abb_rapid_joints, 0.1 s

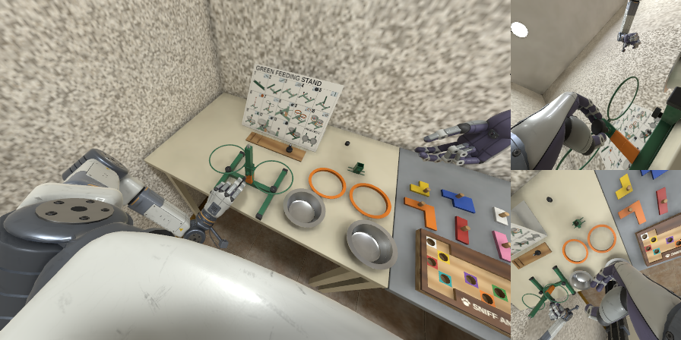R joints 76 47 -55 75 108 -106 103, 560 -224 1186, -32 88 -34, 12 -32 -94, 32, tips 15 23 124, 24 70 126, 7 70 125, -10 40 66, -21 39 60. L joints 39 57 -118 105 -102 -96 115, 396 220 950, 99 -10 -12, -7 39 -92, 25, tips 14 -26 124, 23 -65 125, 6 -66 125, -10 -43 56, -22 -42 51. Torso joints 792. Base. Head 24 54. Camera 117 30 1494, 54 24 -81, 41 -91 0
T_ROB_R: MoveAbsJ [76.0,46.9,-55.3,74.8,107.9,-106.3,103.0], vmax, fine, tool0;
T_ROB_R: g_MoveTo 31.8;
T_ROB_R: Set_thumb [14.6,23.4,124.3];
T_ROB_R: Set_index [24.0,70.3,125.6];
T_ROB_R: Set_middle [6.5,70.1,124.8];
T_ROB_R: Set_ring [-9.8,40.1,65.6];
T_ROB_R: Set_little [-21.4,39.2,59.7];
T_ROB_L: MoveAbsJ [38.7,56.7,-117.6,104.9,-102.1,-96.2,115.3], vmax, fine, tool0;
T_ROB_L: g_MoveTo 24.9;
T_ROB_L: Set_thumb [14.5,-25.9,124.0];
T_ROB_L: Set_index [23.5,-65.0,125.1];
T_ROB_L: Set_middle [5.6,-66.5,124.9];
T_ROB_L: Set_ring [-9.9,-43.2,56.1];
T_ROB_L: Set_little [-21.7,-42.0,50.6];
Set_torso [791.7];
Set_base [0.0,0.0,0.0];
Set_head [24.3,53.7];

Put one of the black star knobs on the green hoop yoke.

T_ROB_R: g_MoveTo 32.1;
T_ROB_R: Set_thumb [14.7,23.5,124.4];
T_ROB_R: Set_index [24.0,70.8,125.6];
T_ROB_R: Set_ring [-9.9,39.9,65.9];
T_ROB_R: Set_little [-21.2,39.3,59.8];
T_ROB_L: MoveAbsJ [38.7,56.4,-117.4,104.6,-101.9,-96.2,115.0], vmax, fine, tool0;
T_ROB_L: g_MoveTo 10.4;
T_ROB_L: Set_thumb [15.4,-41.8,120.0];
T_ROB_L: Set_index [22.5,-58.4,123.2];
T_ROB_L: Set_middle [5.6,-58.6,122.1];
T_ROB_L: Set_ring [-10.1,-42.7,55.7];
T_ROB_L: Set_little [-21.3,-42.0,50.5];
Set_base [0.0,-0.1,0.0];
